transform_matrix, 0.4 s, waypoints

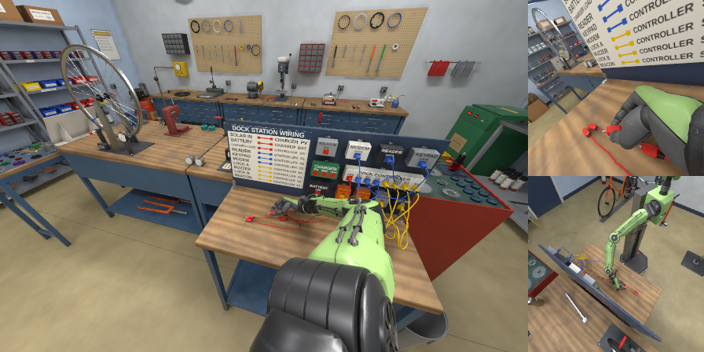R 354 -615 60, 58 60 -55, 67 -74 -9, 0, tips 12 37 123, 17 59 125, 7 45 63, -10 43 56. Base. Head -60 36. Camera 94 -77 702, 41 -70 -58, -86 -50 0
matrix: 0.462 0.667 0.585 0.354 0.312 -0.739 0.597 -0.615 0.830 -0.093 -0.550 0.060; gripper: 0.000; thumb: 0.012 0.037 0.123; index: 0.017 0.059 0.125; middle: 0.007 0.045 0.063; ring: -0.010 0.043 0.056
base: 0.000 0.000 0.000
head: -1.044 0.620

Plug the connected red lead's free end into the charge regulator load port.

matrix: 0.668 0.341 0.661 0.399 0.245 -0.940 0.238 -0.679 0.702 0.003 -0.712 0.065; thumb: 0.018 0.063 0.112; index: 0.021 0.032 0.113
